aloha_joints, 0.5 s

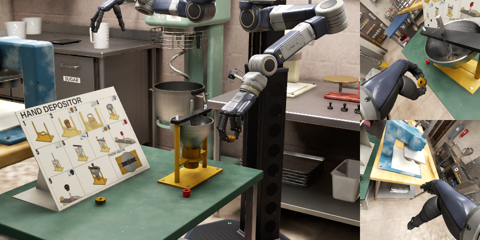R joints 61 95 -61 108 77 -90 45, 483 -238 1197, 0 0 -100, 100 0 0, 96, tips 15 -12 123, 21 106 124, 4 106 125, -13 107 122, -28 104 102. L joints 104 92 -117 98 80 -26 13, 373 518 938, 0 0 -100, -98 -22 0, 23, tips 14 -28 124, 24 -66 125, 7 -66 125, -10 -42 56, -22 -41 51. Torso joints 643. Base. Camera 1233 1873 1419, -44 -86 -26, -89 45 0
[1.814, 1.607, -2.045, 1.704, 1.388, -0.460, 0.222, 0.24, 0.014, -0.028, 0.124, 0.024, -0.066, 0.125, 0.007, -0.066, 0.125, -0.010, -0.042, 0.056, -0.022, -0.041, 0.051, 1.059, 1.665, -1.073, 1.877, 1.336, -1.570, 0.789, 1.00, 0.015, -0.012, 0.123, 0.021, 0.106, 0.124, 0.004, 0.106, 0.125, -0.013, 0.107, 0.122, -0.028, 0.104, 0.102, 0.643, 0.000, 0.000, 0.000]

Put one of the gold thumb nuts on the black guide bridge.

[1.857, 1.607, -1.985, 1.950, 0.845, -0.750, 1.066, 0.08, 0.015, -0.037, 0.122, 0.023, -0.062, 0.124, 0.006, -0.061, 0.123, -0.010, -0.043, 0.056, -0.021, -0.041, 0.052, 1.059, 1.663, -1.075, 1.877, 1.334, -1.568, 0.789, 1.00, 0.015, -0.012, 0.123, 0.021, 0.106, 0.124, 0.004, 0.106, 0.125, -0.013, 0.107, 0.122, -0.028, 0.104, 0.102, 0.643, 0.000, 0.000, 0.000]
